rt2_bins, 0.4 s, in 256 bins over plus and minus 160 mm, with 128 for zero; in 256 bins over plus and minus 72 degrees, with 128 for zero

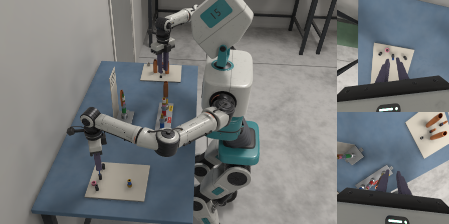R 380 -183 1046, 0 1 -100, -59 -81 -1, 27. L 532 447 938, 0 0 -100, 41 -91 0, 24. Base. Camera 78 1370 2008, 13 -77 -62, -98 -18 1

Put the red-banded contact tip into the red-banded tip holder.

0 143 58 109 128 128 137 202 128 128 128 128 128 128 207 128 128 128
